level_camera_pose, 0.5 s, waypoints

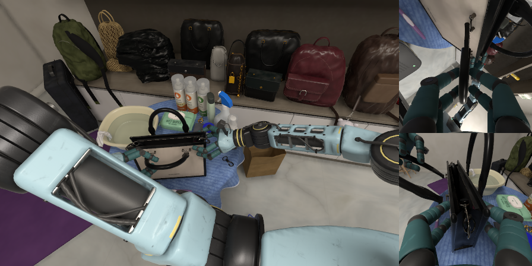R -34 579 411, -91 37 16, 17 0 98, 45, tips 19 -32 131, 19 30 131, -19 34 131, -19 -33 131. L -175 515 298, 82 43 38, 4 -70 71, 10, tips 19 13 131, 19 -13 131, -19 -12 131, -19 13 131. Camera 1265, -5 78 62, 100 6 0
R491645353409537516517500598045t500500500i500500500m500500500r500500500 L456629324582543538504430571010t500500500i500500500m500500500r500500500

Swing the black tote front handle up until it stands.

R492645353409538516517500599031t500510498i500487498m500483497r500519496 L456622335580544541476460589010t500499500m500500501
